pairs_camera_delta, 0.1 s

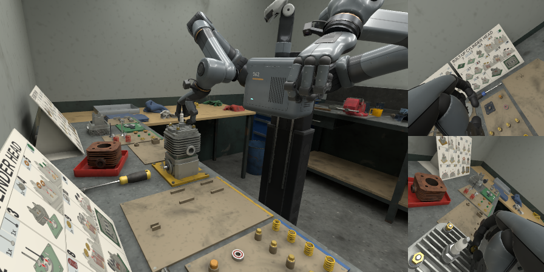R -66 -46 832, -4 95 30, -62 -26 74, 0, tips 15 35 107, 25 54 108, 6 45 64, -14 42 57. L 201 -65 442, -3 96 29, 77 -16 62, 6, tips 17 -30 108, 25 -62 109, 6 -44 75, -13 -40 66. Base. Camera 379, 4 -95 -29

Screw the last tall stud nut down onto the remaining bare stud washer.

R: position x=+0 y=+1 z=-2 rotation rx=-0.4 ry=+10.6 rz=+3.4 thumb thumb_x=+3 thumb_y=+8 thumb_z=-4 index index_x=-1 index_y=-7 index_z=-4 middle middle_x=+0 middle_y=+0 middle_z=+0 ring ring_x=+0 ring_y=+0 ring_z=+0 | L: position x=+0 y=+0 z=+0 rotation rx=+0.1 ry=+0.0 rz=+0.0 grip=-1 thumb thumb_x=+0 thumb_y=+0 thumb_z=+0 index index_x=+0 index_y=+1 index_z=+0 middle middle_x=+0 middle_y=+1 middle_z=+0 ring ring_x=+0 ring_y=+0 ring_z=-1 | base forward=+0 left=+0 turn_left=+0.0
